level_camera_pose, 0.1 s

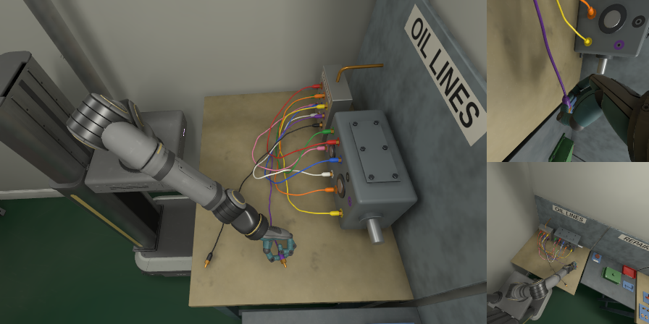R 51 741 171, 15 73 -67, 94 10 31, 2, tips 15 28 90, 15 49 92, 5 37 54. Base. Camera 810, -6 84 54, 100 7 0
R513685293515573433594510531002t500500500i500500500m500500500 B500500500

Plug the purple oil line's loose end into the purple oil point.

R517675298527570435581520555000t501505498i501496498m500501499
